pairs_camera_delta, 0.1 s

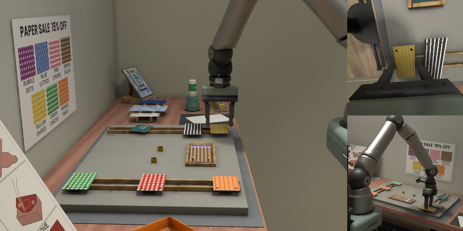R 147 22 1409, 1 97 25, -100 0 6, 63. Base. Camera 422, -1 -97 -24

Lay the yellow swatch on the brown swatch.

position x=+0 y=+10 z=+2 rotation rx=+0.0 ry=+0.5 rz=+0.1 | base forward=+0 left=+0 turn_left=+0.0
